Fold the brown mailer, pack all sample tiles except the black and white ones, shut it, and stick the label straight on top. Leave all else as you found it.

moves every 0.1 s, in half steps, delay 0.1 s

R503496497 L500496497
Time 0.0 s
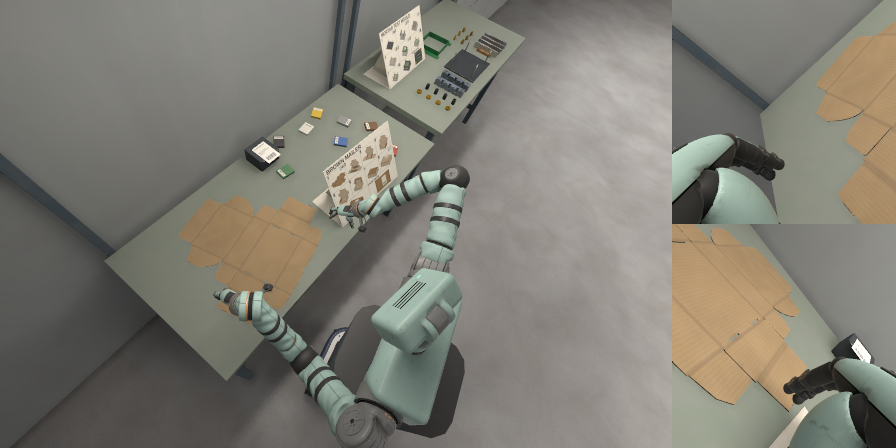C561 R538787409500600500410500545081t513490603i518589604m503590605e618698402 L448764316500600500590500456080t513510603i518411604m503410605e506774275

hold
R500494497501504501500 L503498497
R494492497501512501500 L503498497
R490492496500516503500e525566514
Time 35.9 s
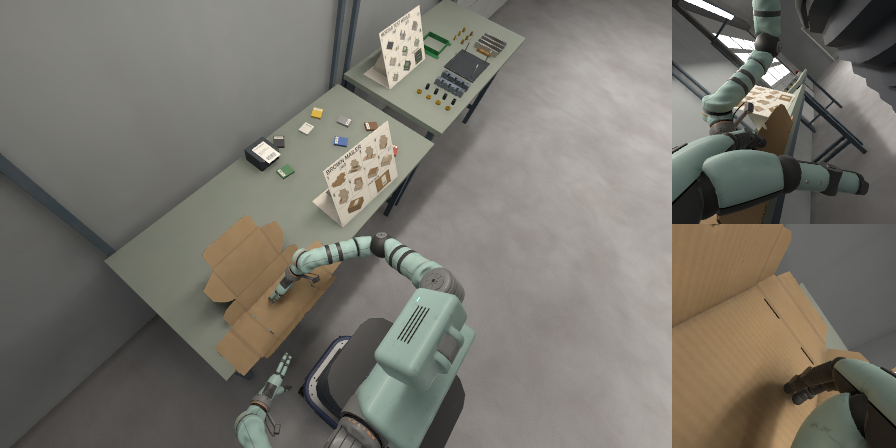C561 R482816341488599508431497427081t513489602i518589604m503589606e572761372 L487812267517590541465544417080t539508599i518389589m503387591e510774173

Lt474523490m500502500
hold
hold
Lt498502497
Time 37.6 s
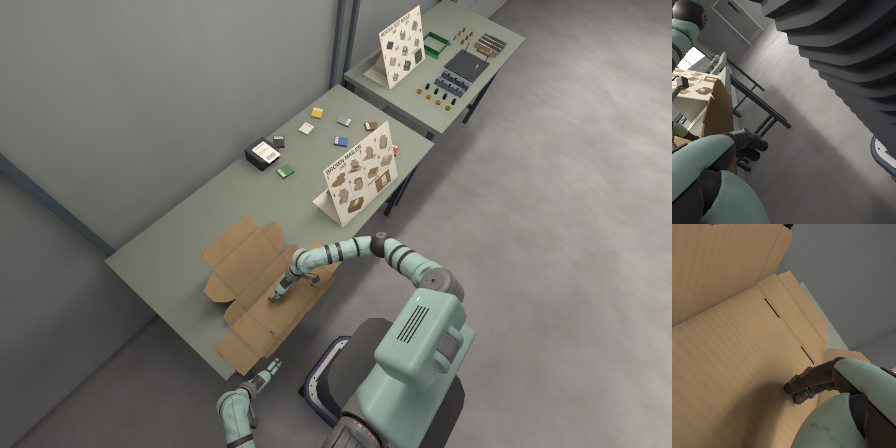C561 R482816341488599508431498427081t513489602i518589604m504590605e571761372 L473818264502600504438505421080t513531589i518390589m503389591e486765181

hold
R504516499
hold
L486492511
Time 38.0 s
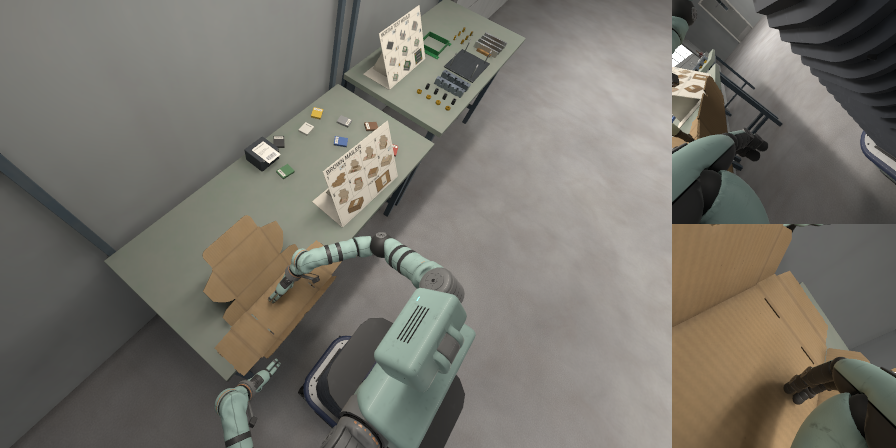C561 R482816341488599508431498427081t513489602i518589604m503589605e571761372 L473818263501600503438503422080t513531589i518390589m503389591e486765181

L462482527500498500500e475502530
L448476541e466502544
Rt505505501 L446474547500498500500
L457478556500498500500
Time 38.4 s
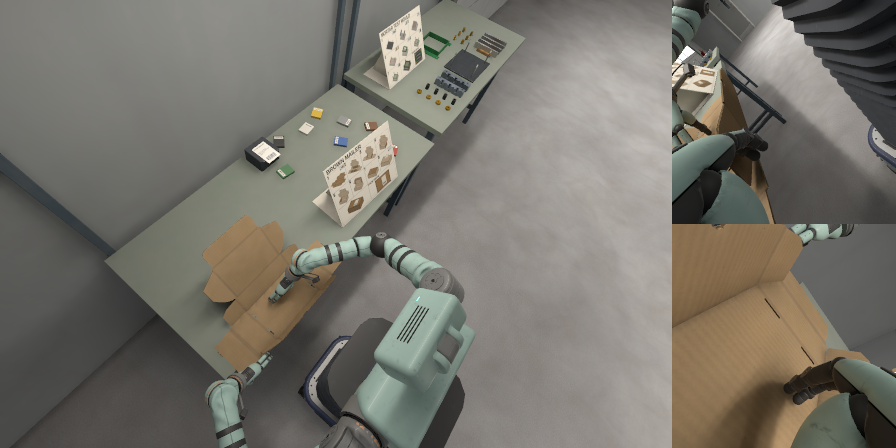C561 R482816341488599508431498427081t513489602i518589604m503589605e571761372 L463813271502600503439503421080t513531589i518390589m504389591e479765190

L473482566500496500500
L492486572
Rm501498501 L509492574
L526498569500502500500m498500500
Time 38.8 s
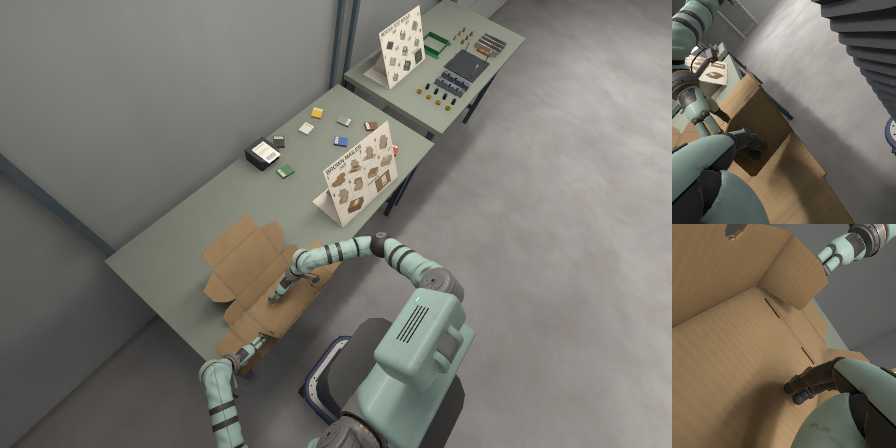C561 R482816341488599508431498427081t513489602i518589604m503589605e572761372 L460811286502600502440503420080t513531589i518390589m504390591e473766203

L539504563500506500500
L551510549500510500500m499499499
L563516532501514502500i500499500
L553514517501512502500m501500500
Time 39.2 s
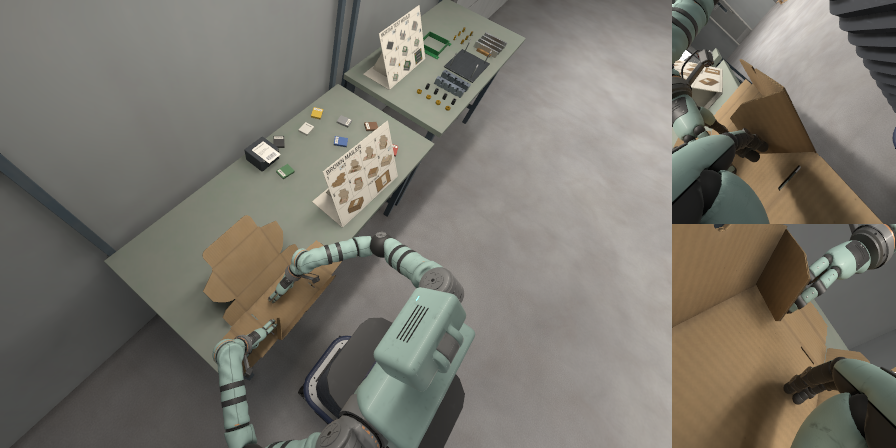C561 R482816341488599508431498427081t513489602i518589604m504589605e572761372 L471814297502600502434503425080t513531589i517391590m503389590e474770212

L525506506i501499500e512514506
Rm500498501 L484494492500496500500
L439482477499488498500
L421480457499484498500
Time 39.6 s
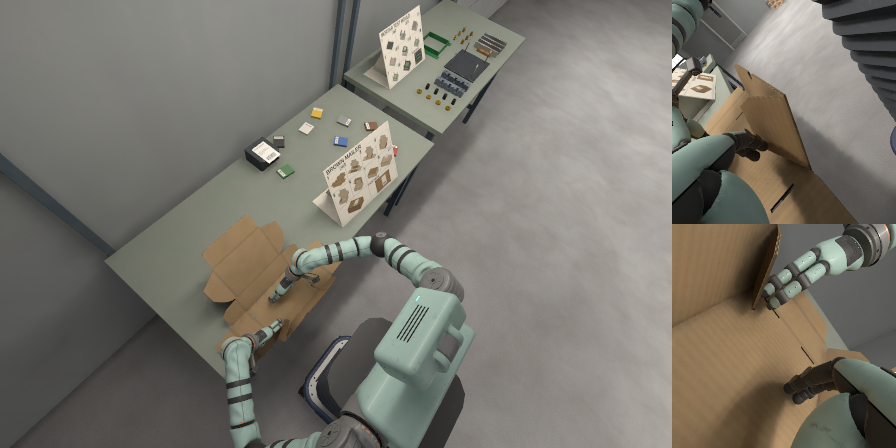C561 R482816341488599508431498427081t513489602i518589604m503590605e571761372 L468813296502600502436503424080t513531589i518390590m504390591e474769211

L431484437500484500500
L427492442498482504500
L411500473492478506500
L398504496488474507500
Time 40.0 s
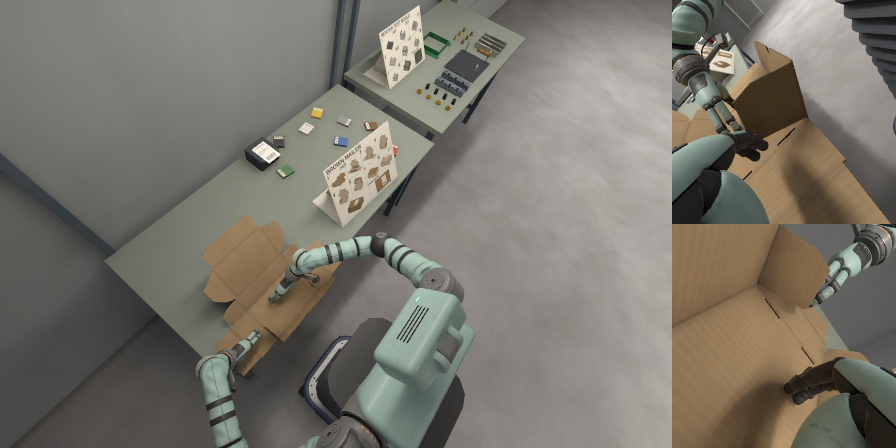C561 R482816341488599508431498427081t512489602i518589604m503590605e572761372 L450811285500600500447500415080t513531589i518390590m504390591e471764205

Rt506504501m501498501 L396506503486472508500
L397508514488476507500
L402508531492482506500
L412510550495488506500
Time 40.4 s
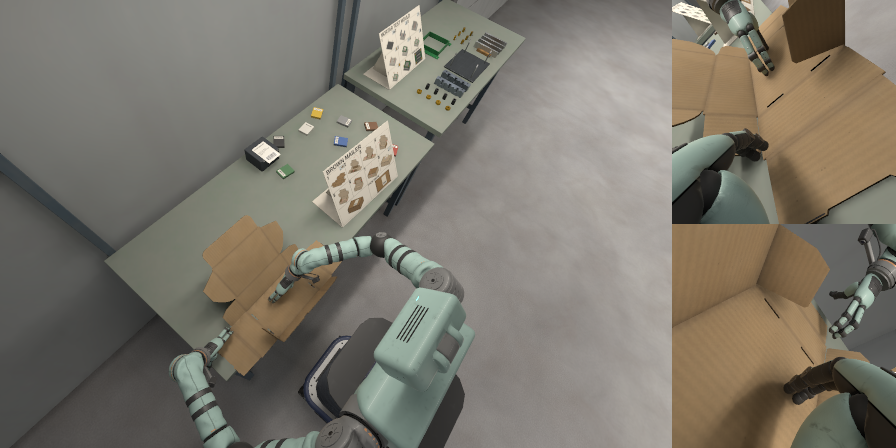C561 R482816341488599508431497427081t513489602i518589604m503589606e572761372 L427814288498600492463491407080t513531589i518390590m504390591e465760218

L426512568
L467508571
L522502564
L551496529
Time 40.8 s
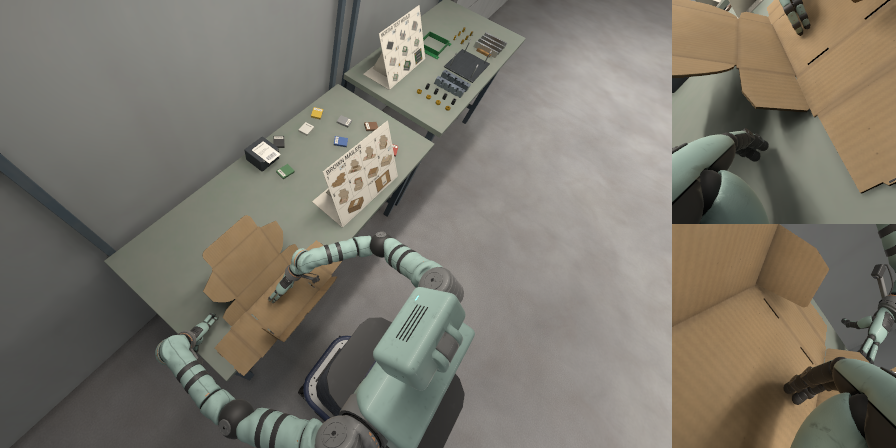C561 R482816341488599508431497427081t513489602i518589604m504589606e572761372 L420816302497599490466490407080t513531589i518390590m504390591e464756238

Rm500499500 L552488480500504503500
L554480455502506499500
L559470459505508496500
L567468478509508495500
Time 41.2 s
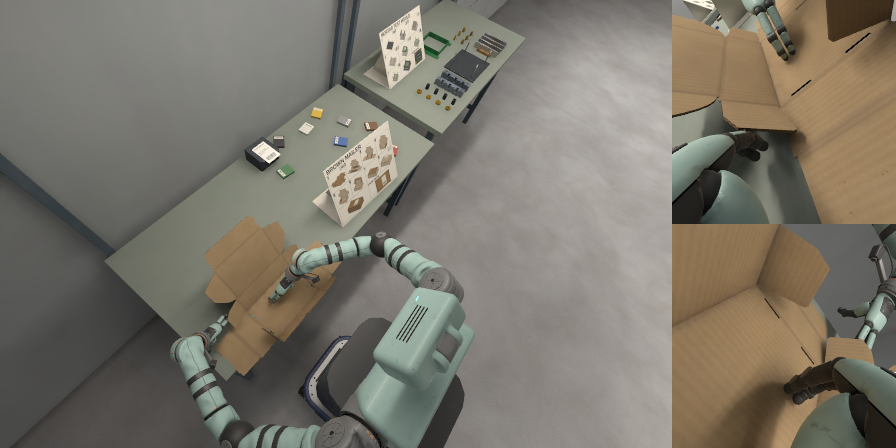C561 R482816341488599508431498427081t513489602i518589604m503589605e572761372 L432812295495600492462491408080t513531589i518390590m504390591e465761221

L573472499512508493500
L573484519514510492500
L567496537512510493500
L556504553508508494500
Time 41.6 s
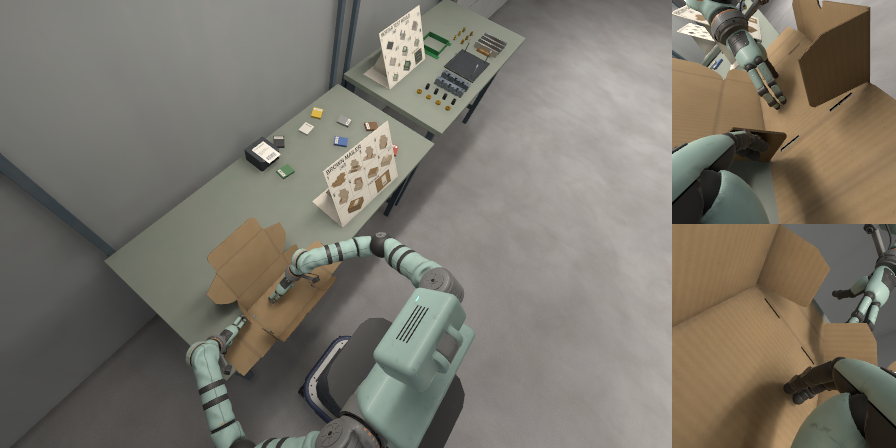C561 R482816341488599508431498427081t513489602i518589604m503589605e572761372 L447808299499600502456501410080t513531589i517390590m504390591e469764215

L542512564
L524522570500504497500
Rm500500501 L502530572500504500500
L495526555500504500500m500498499
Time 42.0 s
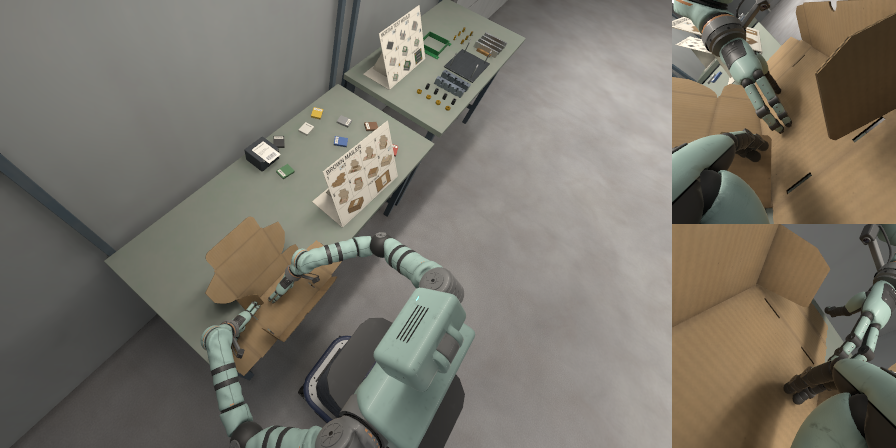C561 R482816341488599508431498427081t513489602i518589604m503589605e571761372 L453813314502600503453504412080t513531589i518390590m504390591e470767229

L498512524
hold
L499498498
Lm499500500
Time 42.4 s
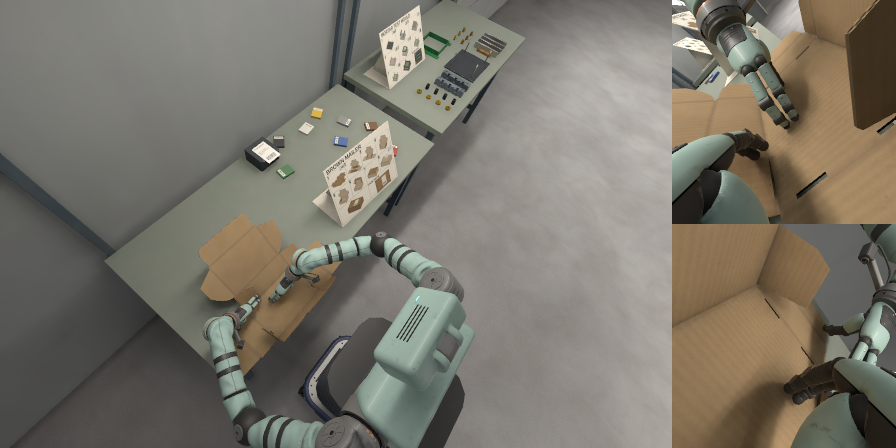C561 R482816341488599508431498427081t513489602i518589604m503590605e572761372 L452815317502600503452504412080t513531589i518390590m504389590e471767232

L501490484501498502500t500496505i500506505m499506505
Rt505504500 L506474452501496502500t500490509i500512509m499511509e501506443
L500466429500496503500t500489508i500513509m500512509
L479470420498496501500t500491506i500514509m500513509
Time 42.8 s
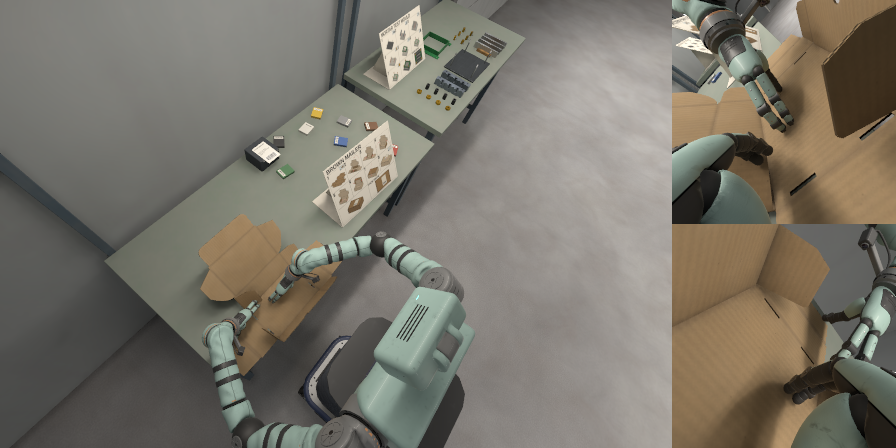C561 R482816342488599508431497427081t513489602i518589604m503590605e572761372 L453810308499600504454503411080t513523596i518400598m503398598e471767221

L467468435499496498500i500512507m500513507
Rt505505501 L471448459498498497500t500497502i500512506m500513505
Rm501499500 L483430485t500496502i500513503m500513502
L496418505498502497500t500494503i500511501m500511501
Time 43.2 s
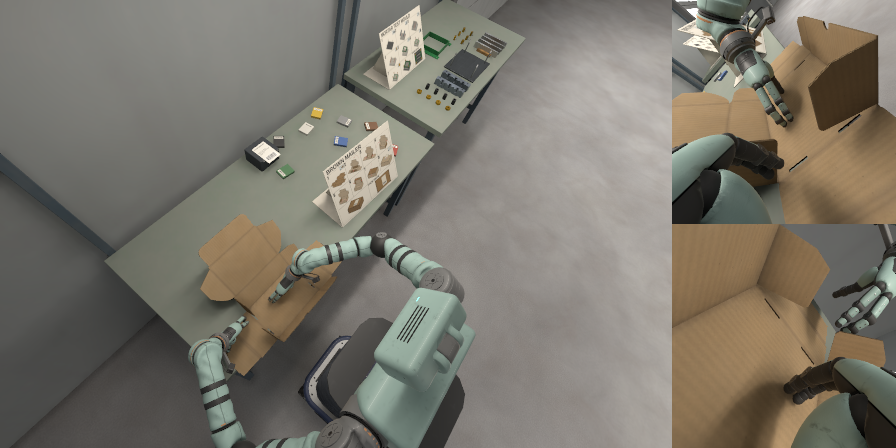C561 R482816341488599508431497427081t513489601i518589604m503590605e572761372 L447799298500600503456503410080t513517600i518415605m503413605e467761213

Rt504506502 L508428529496508495500t500492504i500511500m500512500
L518458559494518492500t500491503i500510499m500512500
Rt504507502 L525482582494524489500t500488502i500505500m500505500
L527492590496526488500t500488501i500504500m500505500
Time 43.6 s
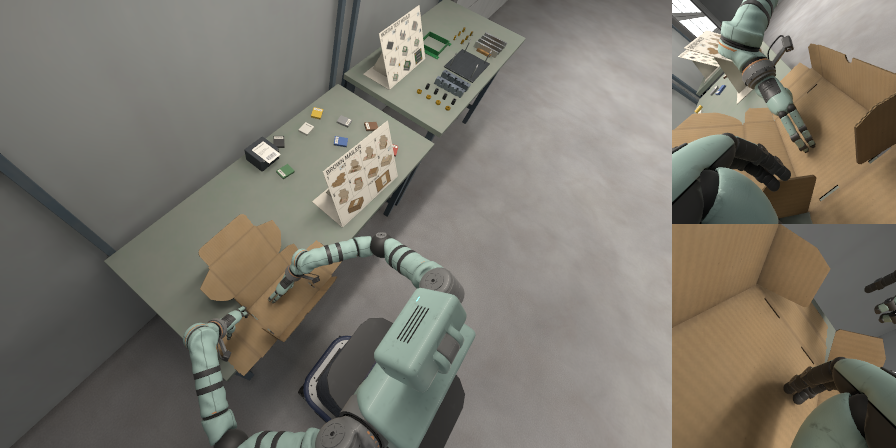C561 R482816341488599508431498428081t512489602i518589604m503589605e572761372 L451789309506600499446502416067t513507604i518428605m503427605e462754226

L522496571495520491500t500489500
Rt504508502 L513496536498510497500t500490499
Lt500495501i500505500m500503500
Lt500499500i500501500m500501500
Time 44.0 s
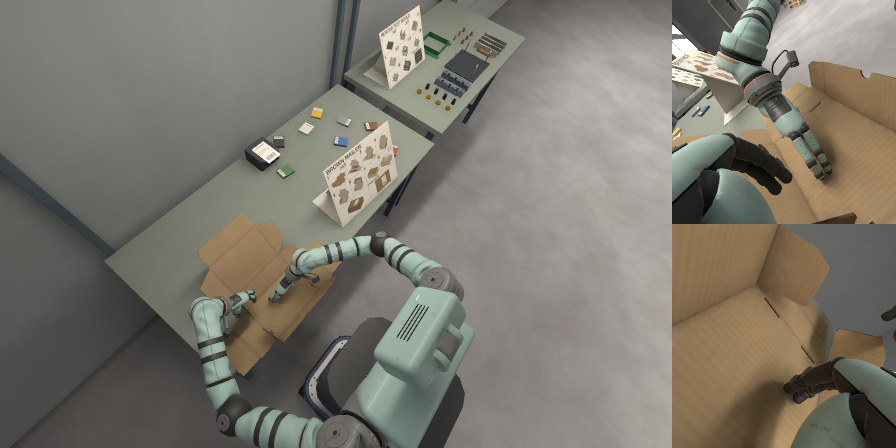C561 R482816341488599508431498428081t513489602i518589604m504590605e571761372 L454789319510599496438503422051t513494605i518430605m503430605e462752239

Lt500497500i500501500
Lt500489499i500505500m500503500
Rm501499501 Lt500498500i500498500m500499500
L498500501
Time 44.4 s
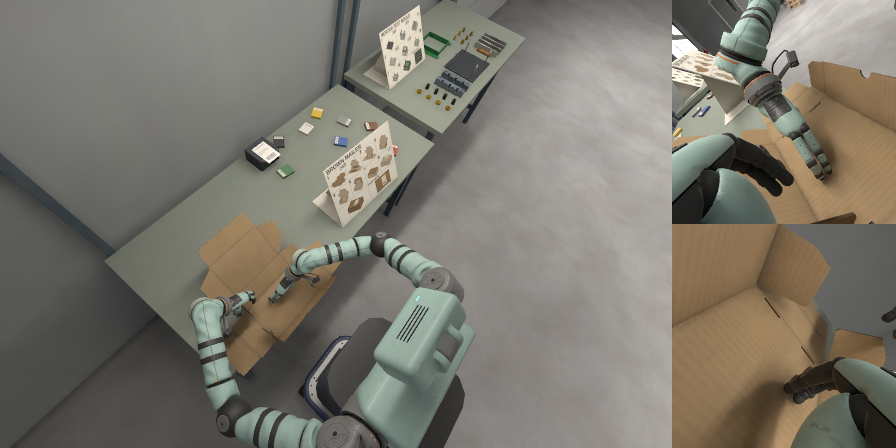C561 R482816341488599508431498428081t512489602i518589604m504590605e572761372 L454789319510599496438503422043t513488604i518433605m504431605e462752238

Li500496500
Rt504507501
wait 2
Rt504506501m500498501
Li500501500
L502516499t500494500i500506500m500506500
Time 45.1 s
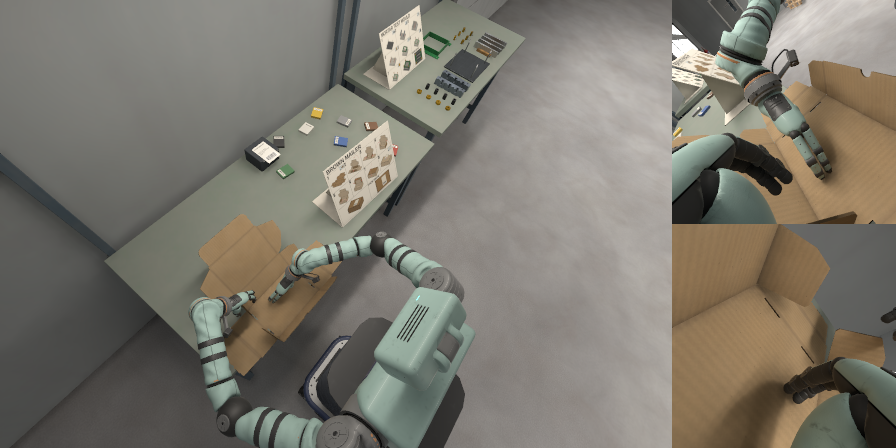C561 R482816342488599508431498428081t513490602i518589604m503590605e572761372 L454789319510599496438503422049t513492605i518430605m503429605e462752239

L505542496t500489500i500512500m500512500
L508552497501500502500t500495500i500503500m500501500
L508548497t501485497i499509498m500504499
L506540498t500498500i500504500m500504500
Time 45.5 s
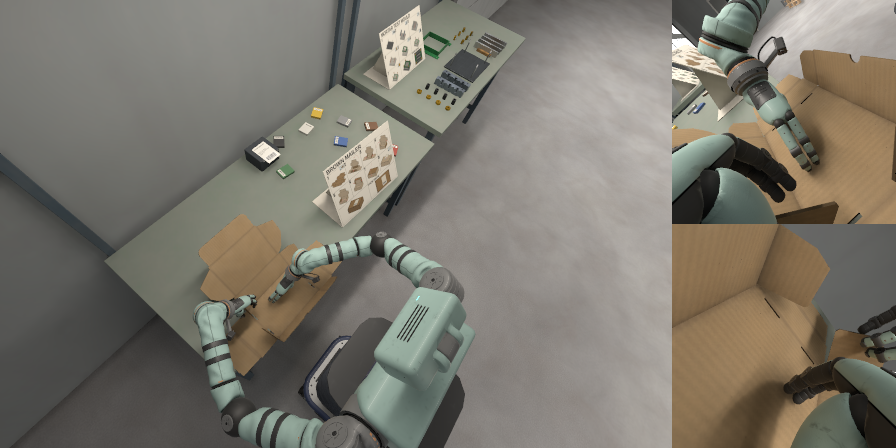C561 R482816342488599508431498427081t513490602i518589604m503590605e572761372 L455799318509600497438503422033t513482604i518438605m503435605e465757238

Rm501497500 L506536498t500498500m500505500
L504522499t500503501i500498501m500501501
L500508500t501489497i500506498m500503499
Rt504506501 Lt499500500i500501500m500501500
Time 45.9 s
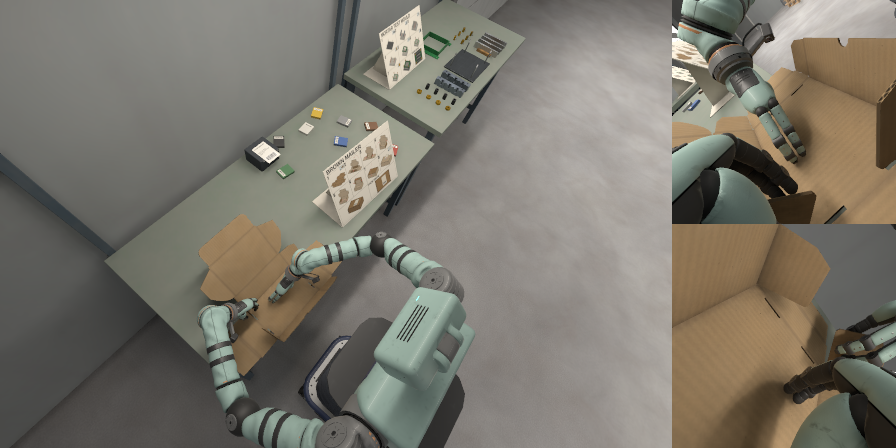C561 R482816341488599508431498428081t513489602i518589604m504590605e572761372 L455805318509600497438503422025t513479604i518442605m503440605e466760238

Lt499501500i500499500
Li500497501
Rm500497501
Ri500501500 Lt501494500i500508500m500508500
Lt503482498i500515496m500515494
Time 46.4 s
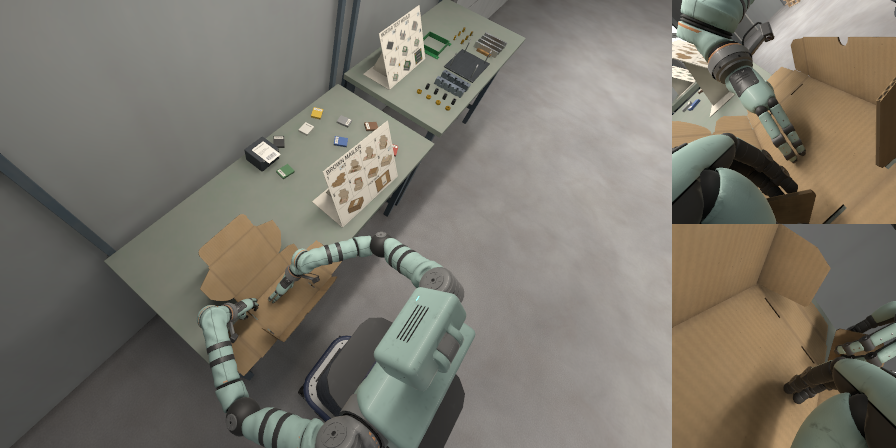C561 R482816341488599508431498428081t513489602i518589604m503590605e571761372 L455805318509600497438503422025t512479604i518442605m504441605e466760238

Lt503479496i500515495m500515494
Lt503479494i499515494m501514492
Ri500499500 Lt503480492i499514492m501513491
Lt504475487i499514492
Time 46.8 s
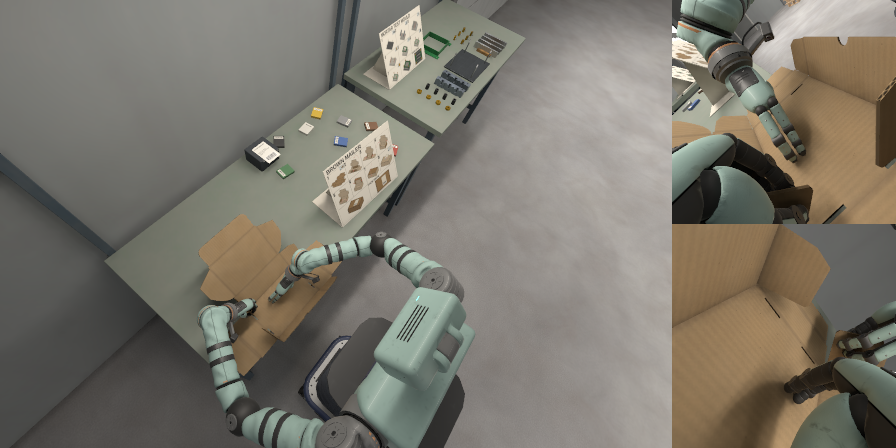C561 R482816341488599508431498427081t513489602i518590604m503590605e572761372 L455805318509600497438503422000t515466603i517455602m504455600e466760238

Lm500512491
Rm501496501 Lm501512491
Rm501496502
hold
Li500512493
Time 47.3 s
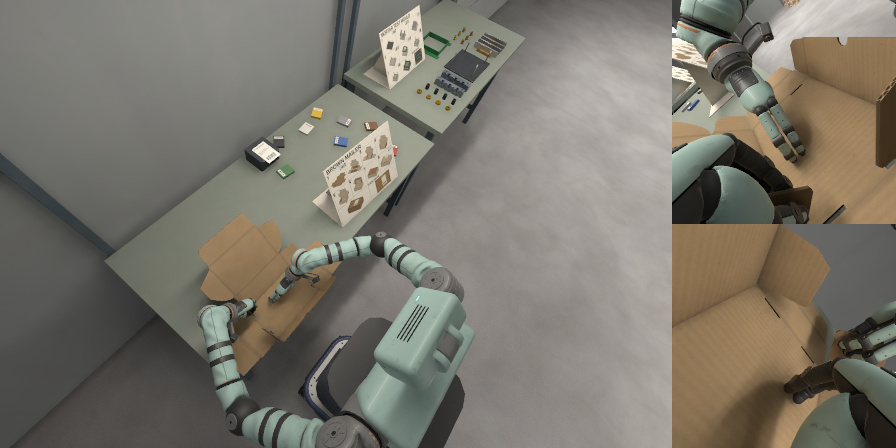C561 R482816342488599508431498427081t513489602i518589604m504590605e572761372 L456805318509600496438503422000t515465603i517456601m503455600e466760239

hold
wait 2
Rt504507502m500496501
L502496499
hold
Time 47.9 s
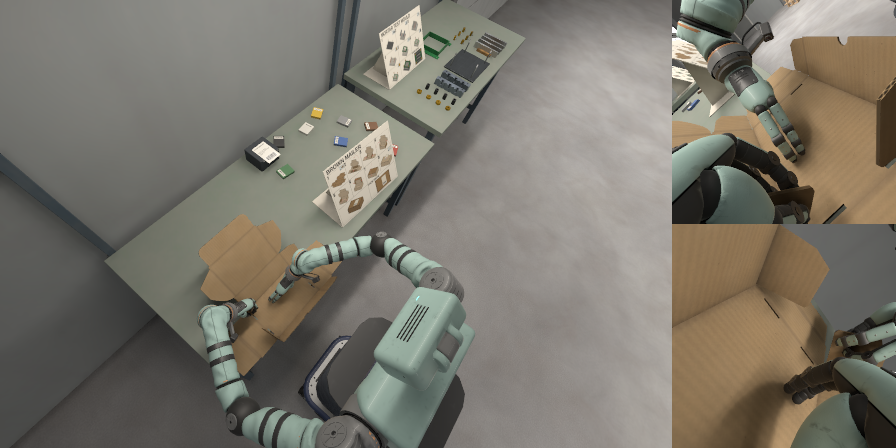C561 R482816341488599508431497427081t513489602i518589604m504590606e572761372 L455805318509600497438503422000t515466604i521456601m503456600e466760238

Rm500496500
hold
hold
L514508489509498511500
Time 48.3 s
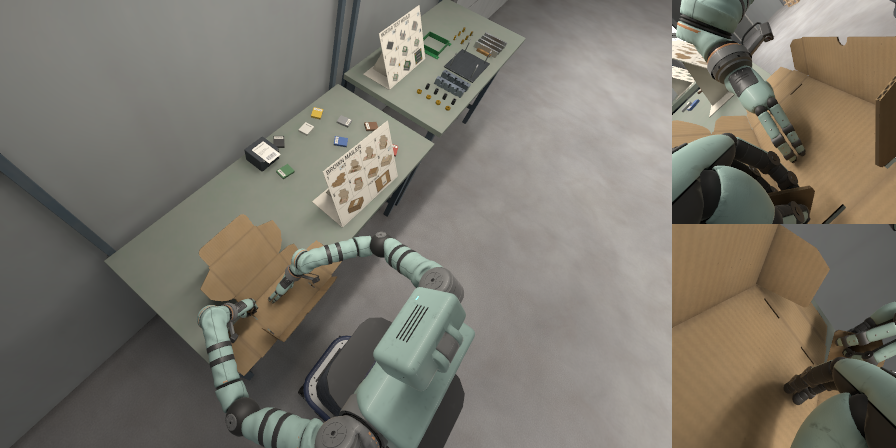C561 R482816341488599508431498427081t513489602i518589604m503589605e572761372 L455805318509600497438503422000t515466604i521456601m503456600e466760238

Rm500497501 L527520479517498522500
L526524478522498526500e529550437
L521526481522498526500
L516530485521498527500
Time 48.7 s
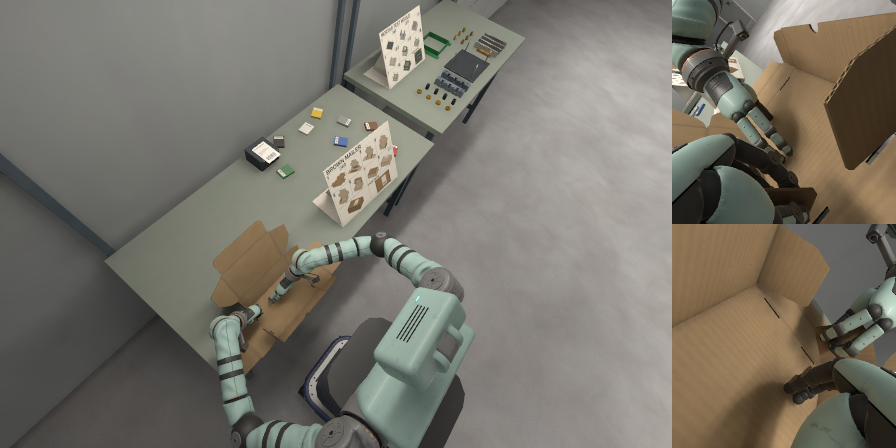C561 R482816341488599508431498427081t512489602i518589604m503590605e572761372 L460810315490599512438503422000t514466604i521456601m503456599e472769225

Rt505507501 L514532489518498524500
Rt505506501 L507528492511500514500
L502522496
L499514498
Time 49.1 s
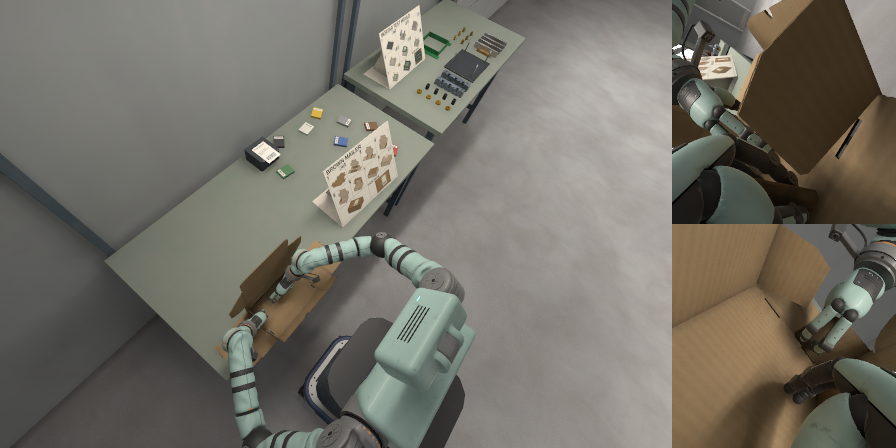C561 R482816341488599508431498427081t512490602i518589604m503590605e571761372 L462814314478595521438503422000t514466604i521457601m503456598e477774220

Rm501496501
hold
hold
hold
Rt505505501
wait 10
Rt505504500
hold
hold
Rm500495501
Rt505505501
Rt505506502
hold
Rt505507502
Rt501500502i500501500m501500500
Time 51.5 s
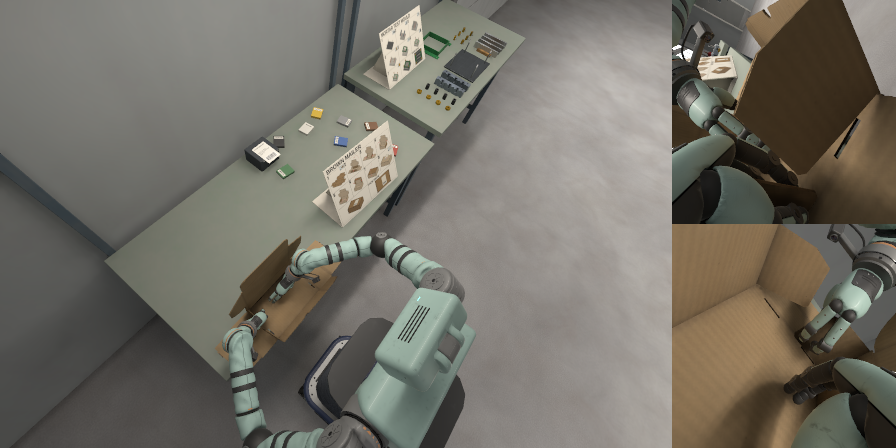C561 R482816341488599508431497427081t512489602i518589604m503590605e571762372 L462814314478595521438503422000t514466604i521457601m503456598e477774220

Rt501496500i500506498m500503499
Rt499490496i500513493m500509495
Rt501484490i500515490m500516491
Rt502484489i500514490m501517490
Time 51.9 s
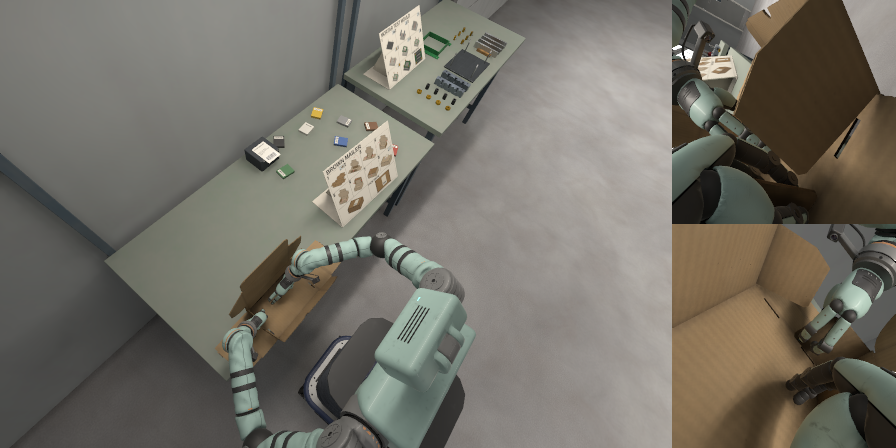C561 R482816341488599508431497428081t510483601i518597601m503593602e572762372 L462814314478595521438503422000t514466604i521457601m503456598e477774220

Rt505489491i500511490m500511492
Rt502494494m500508494
Rt502496496i500504495m500505496
R500498500500500500500t499498498
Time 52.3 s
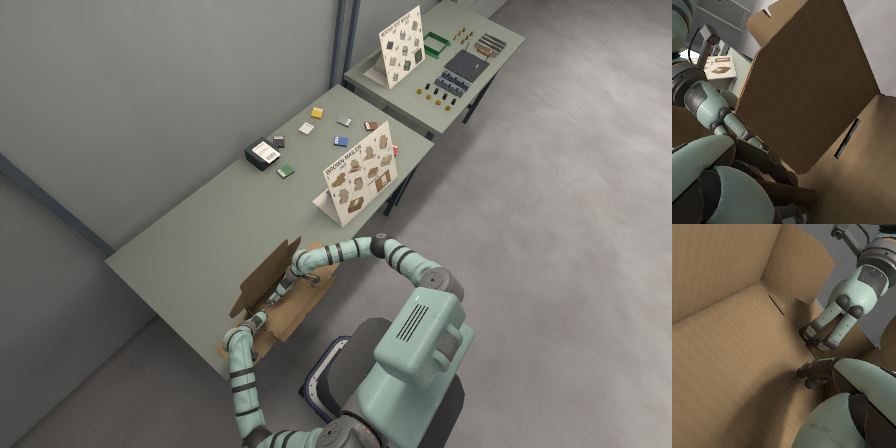C561 R483818341487599507431496428081t514469590i518609591m503609592e572763371 L462814314478595521438503422000t514466604i521457601m503456598e477774219

R509490505t499500499i500501499
R533474523
R558466541499498498500
R573480552498496497500
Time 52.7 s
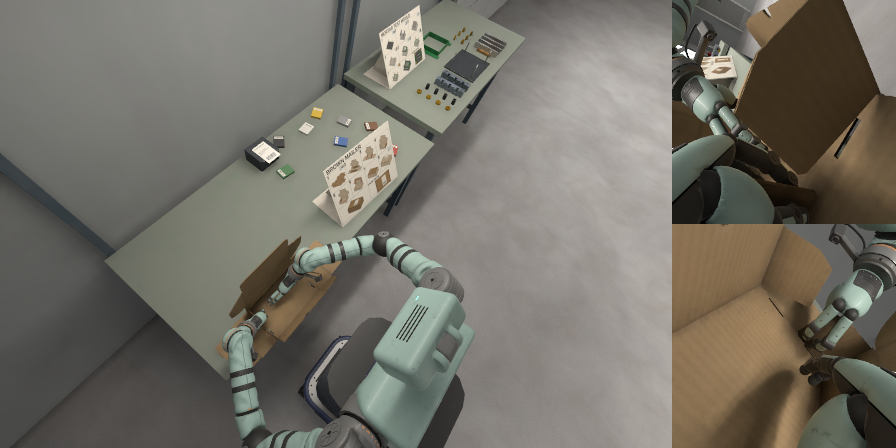C561 R488814345487599507431497427081t513469589i518610590m503611591e579760377 L462814314479595521438503422000t514466604i521457601m503456598e477774219

R583498555496496495500
R585504558495496494500
R587506556495496494500
R586506555495496494500
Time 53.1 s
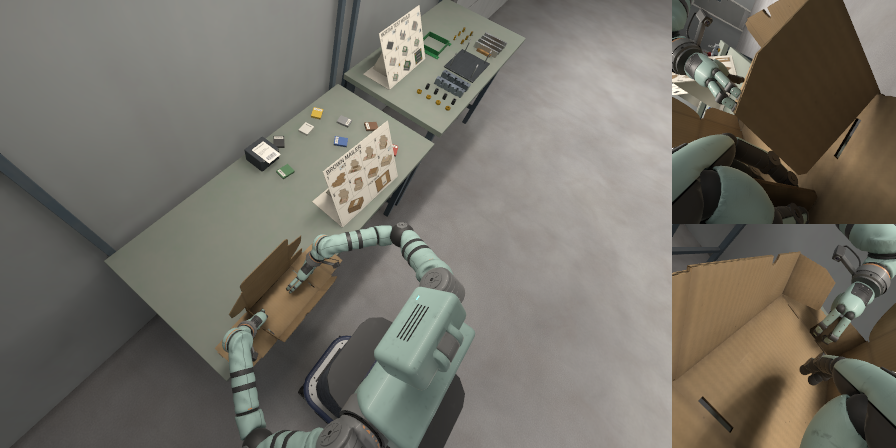C561 R506813357490599504433497426081t513469588i518610590m503611591e597756383 L462814314478595521438503422000t514467604i521457601m503456598e477774219

R584506556495494494500
R585506558495494494500
R587506557495496494500
R586506555495496494500
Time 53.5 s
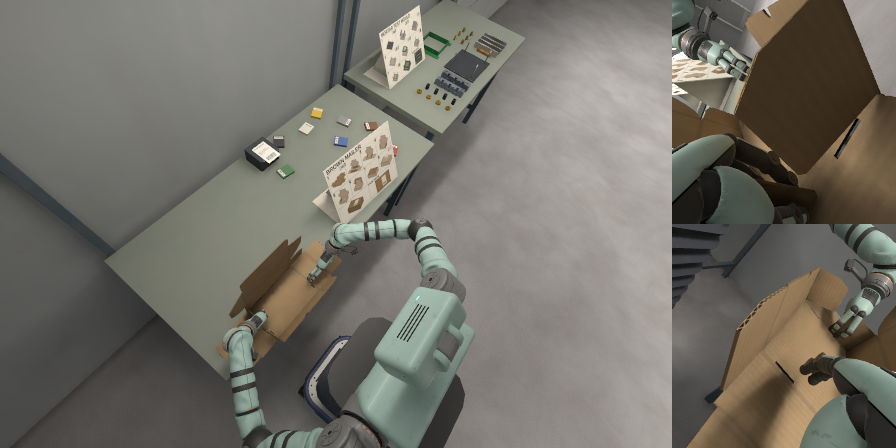C561 R525815370494600500436496423081t513469588i518610590m503611591e612751384 L462814314478595521438503422000t514467604i521457601m503456598e477774219

R587506546497494492500
R589504520498496494500
R587504485498498497500
R578504454
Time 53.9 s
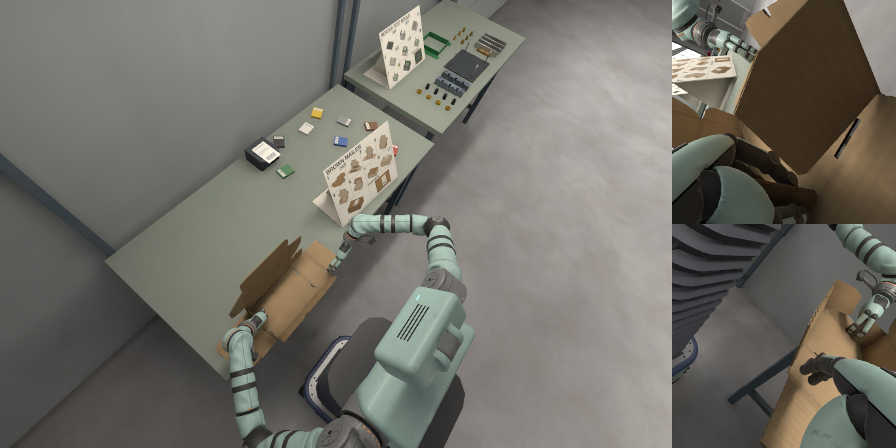C561 R545816377497600498438496422081t513469588i518610590m503611591e626746383 L462814314478595521438503422000t514467604i520457601m503456598e477774219

R552504437
R500502432
R467498442
R475496468
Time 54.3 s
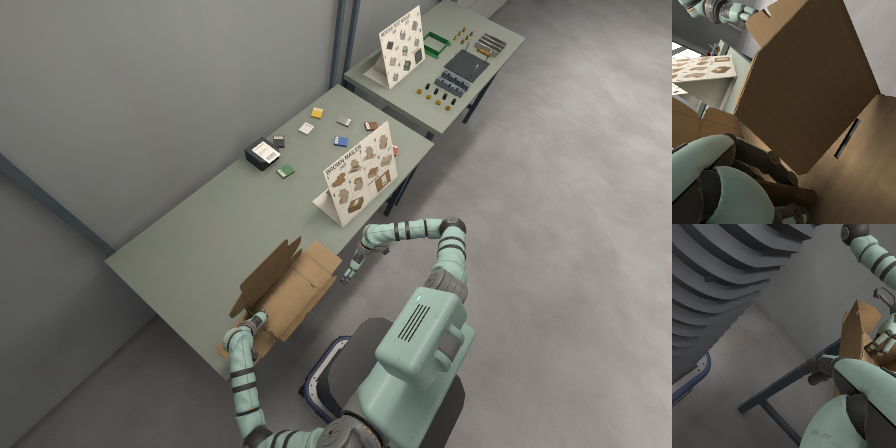C561 R552817364497600498438496421081t513469588i518610590m503611591e630746382 L462814314478595521438503422000t514467604i520457601m503456598e477774220

hold
R499498498
hold
hold
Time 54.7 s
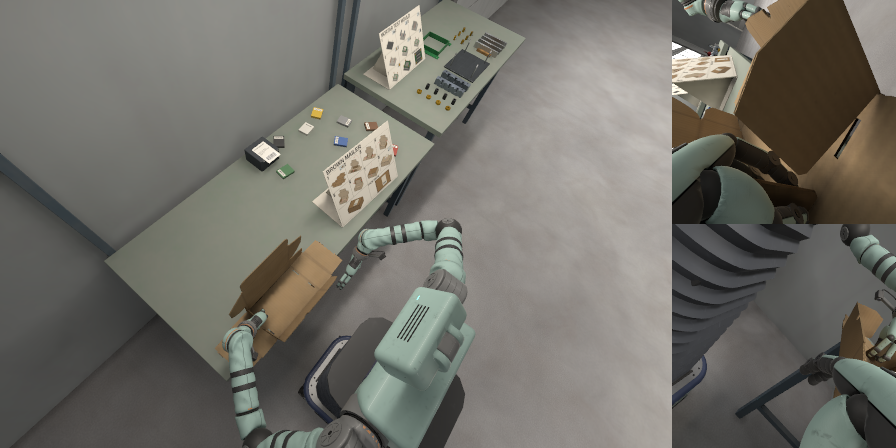C561 R550817361498600497438496421081t513469588i518610590m503611591e630746382 L462814314478595521438503422000t514467604i520457601m503456598e477774220

hold
R499498498
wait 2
R476488521
R454476541
R444472541500502500500
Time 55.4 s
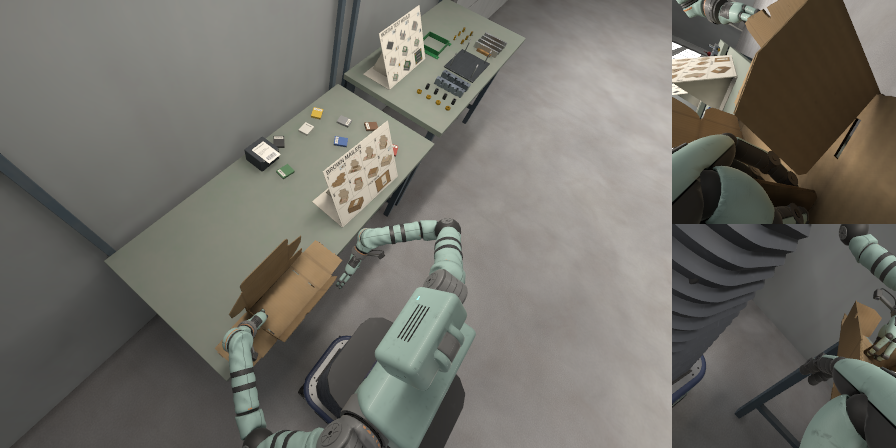C561 R546816365498600497438496421081t513469588i518610590m503611591e625747383 L462814314478595521438503422000t514467604i520457601m503456598e477774220

R437474533
R432478517502504499500
R430482498
R430486478
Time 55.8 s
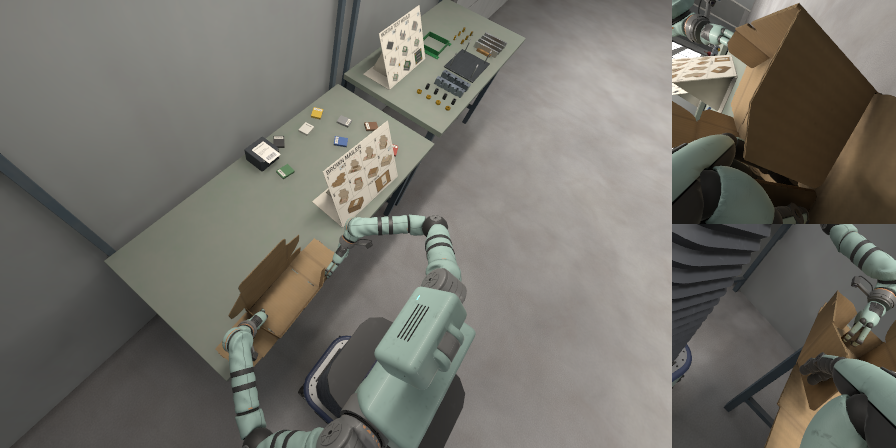C561 R533811371498600497437497422081t513469588i518610590m504610591e613749386 L462814314478595521438503422000t514467604i521457601m503456597e477774219

R435492465
R443502453501496502500m498501499
R455508442501490502500
R473514432500488500500m500501500
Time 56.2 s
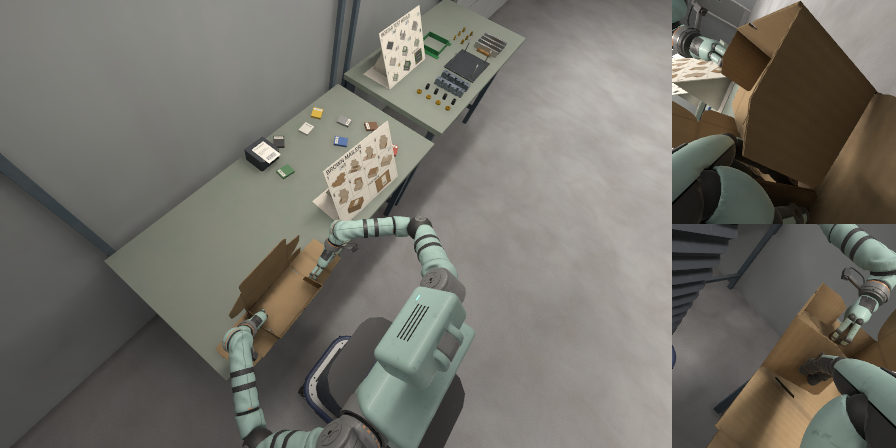C561 R519811363498600497439497421081t513469588i518609590m503611591e601753384 L462814314478595521438503422000t514467604i520457601m503456597e477774219

R491518433500488500500m501500500
R500510457500492500500
R501500492500498500500
R504486540500508500500
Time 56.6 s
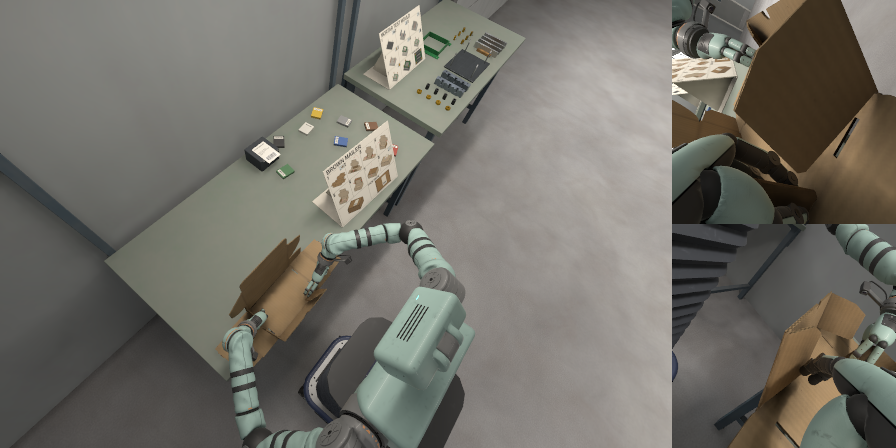C561 R517814352499600497445497417081t513469588i517610590m504611591e598756383 L462814314478595521438503422000t514467604i521457601m503456598e477774220

R513476579500514500500
R537478583500514500500
R555484577502516499500
R538486582506522495500
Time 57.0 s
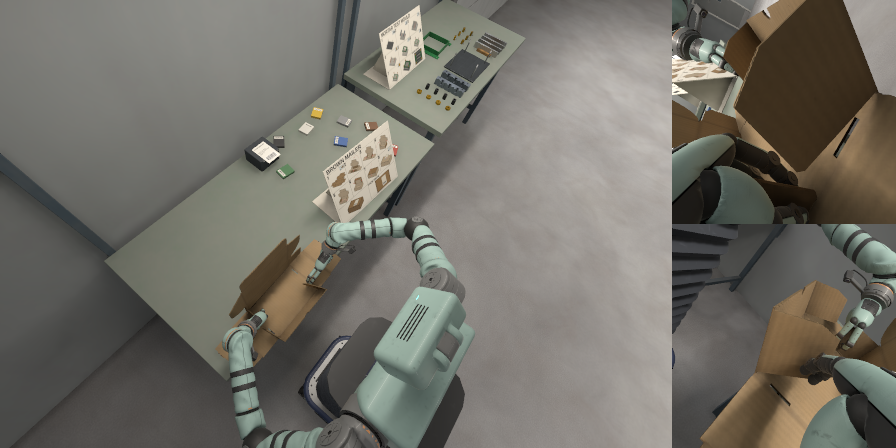C561 R523810368498600497437497423081t513469588i518610590m504611591e608750386 L462814314478595521438503422000t514467604i521457601m503456597e477774219

R512484590510530490500
R495484595510532487500
R484488593510530487500
R458498583508520491500
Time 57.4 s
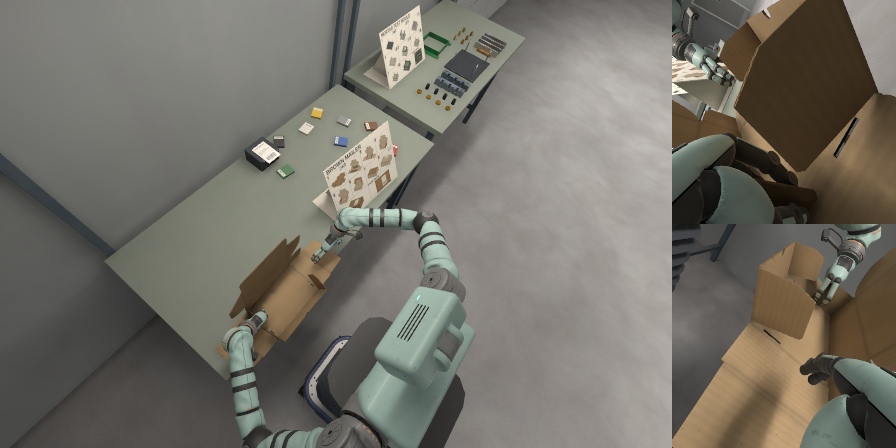C561 R525807388506600503421506439081t513469588i518610590m504611591e607744388 L462814314478595521438503422000t514467604i521457601m503456598e477774219

R433506567505508496500
R422508533504502499500
R426506496
R459502466
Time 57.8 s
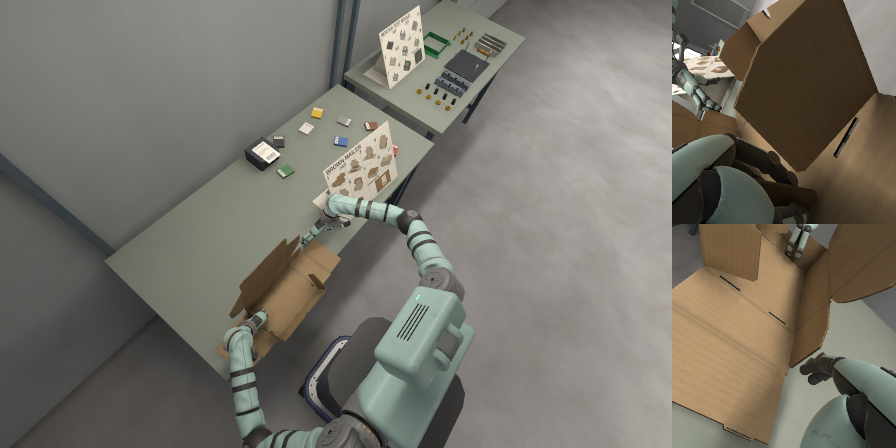C561 R512809400509599505418510444081t513469588i518610590m504611591e589747386 L462814314478595521438503422000t514467604i520457601m503456597e477774219

R495502445
R529506442500496503500e542500505
R547514443498492504500
R538520438496490511500
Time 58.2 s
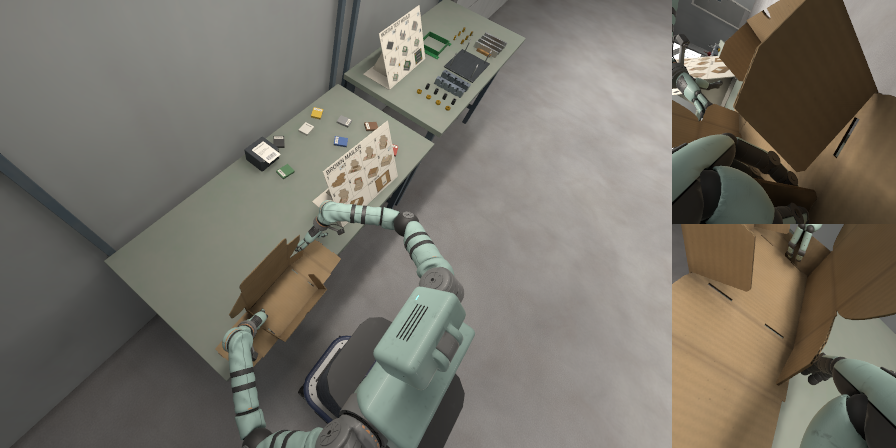C561 R513811390508600506419510443081t513469588i517611589m504611591e597747387 L462814314478595521438503422000t514467604i520457601m503456598e477774219

R519522430496488518500i501499500
R496522430504490525500
R476520433512492526500
R459512441520494525500
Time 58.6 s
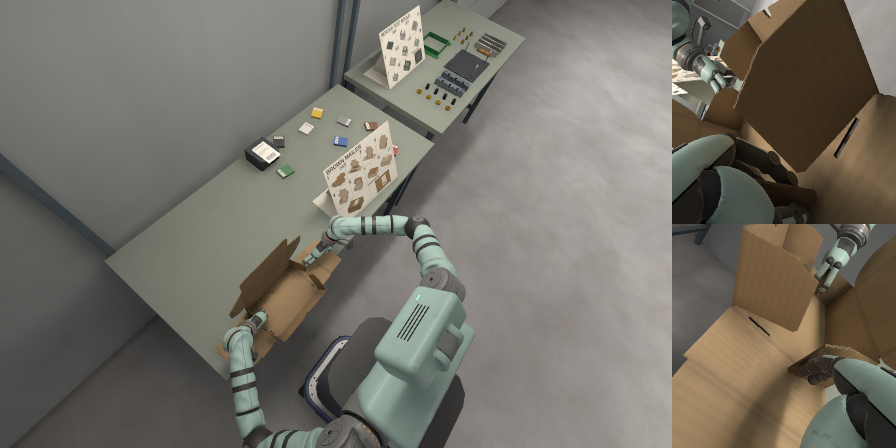C561 R515816375492599508422499437081t513469588i517609590m504611591e604754384 L462814314478595521438503422000t514467604i520457601m503456598e477774219

R445504449524496524500i501501500
R430498466522496521500i500501500
R428496482517496515500
R457498493511498507500
